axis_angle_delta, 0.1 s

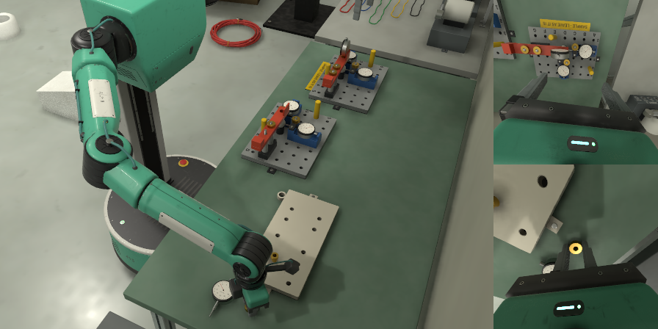R 730 -506 14, -1 0 -100, 78 -62 0, 25. L 551 501 273, 0 0 -100, 0 100 0, 110. Base. Camera 1019 -975 1028, -38 60 -71, 85 53 0

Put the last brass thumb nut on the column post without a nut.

right position: 0.0 0.0 0.4; gripper: 1.4
left position: 0.0 0.0 0.0
base: 0.0 0.0 0.0
